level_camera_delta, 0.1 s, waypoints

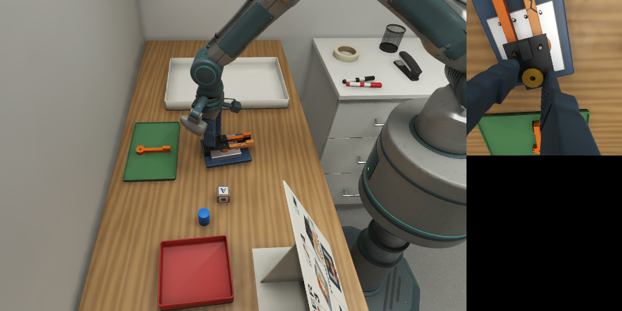R -50 668 689, 0 100 1, -30 0 -96, 33. Base. Camera 736, 2 73 69, 100 -3 0

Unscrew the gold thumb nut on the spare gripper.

R495501503499539501500 B500500500
